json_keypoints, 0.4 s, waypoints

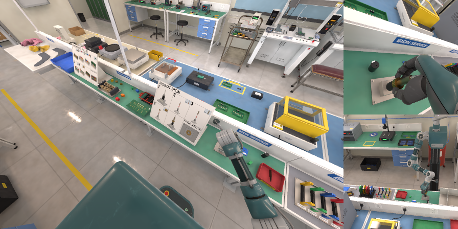R 525 -85 91, 0 2 -100, 79 -61 -1, 20, tips 16 28 124, 24 62 125, 6 63 124, -10 43 55, -22 42 50. Base. Camera 114 39 756, 49 34 -80, 56 -83 0
{"arm": {"points": [524.2, -88.4, 210.9, 508.9, -73.5, 91.2, 540.3, -97.5, 90.7], "thumb": [15.7, 28.1, 124.0], "index": [23.9, 62.5, 124.8], "middle": [5.6, 62.9, 124.5], "ring": [-9.8, 42.9, 55.4], "little": [-22.1, 41.9, 50.5]}, "base": [0.0, 0.0, 0.000]}

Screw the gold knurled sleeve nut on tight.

{"arm": {"points": [523.9, -86.5, 213.0, 518.0, -75.0, 93.0, 531.2, -96.0, 92.9], "thumb": [17.6, 46.2, 119.0], "index": [22.7, 54.1, 123.0], "middle": [6.6, 57.0, 122.5], "ring": [-9.8, 43.1, 55.2], "little": [-21.5, 41.5, 51.3]}, "base": [0.0, -0.6, 0.000]}
